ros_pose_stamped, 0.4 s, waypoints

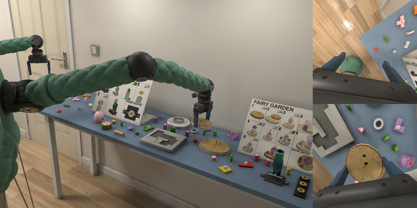R 167 -1096 130, 2 1 -100, 56 -83 0, 94. L 762 -147 272, 0 0 -100, 0 -100 0, 110. Base. Camera -1212 -602 795, 92 -16 -36, -16 -99 2
right_pose: {position: {x: 0.1667, y: -1.0956, z: 0.1303}, orientation: {x: -0.955, y: -0.295, z: -0.010, w: 0.004}}
right_gripper: {position: 0.0938}
left_pose: {position: {x: 0.7624, y: -0.1465, z: 0.2724}, orientation: {x: -1.000, y: 0.000, z: 0.000, w: 0.001}}
left_gripper: {position: 0.1100}
base: {forward: 0.0000, left: 0.0000, turn_left: 0.000}

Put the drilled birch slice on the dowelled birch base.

right_pose: {position: {x: 0.0939, y: -1.1864, z: 0.0839}, orientation: {x: -0.928, y: -0.372, z: -0.004, w: 0.002}}
right_gripper: {position: 0.0878}
left_pose: {position: {x: 0.7627, y: -0.1467, z: 0.2721}, orientation: {x: -1.000, y: 0.000, z: 0.000, w: 0.001}}
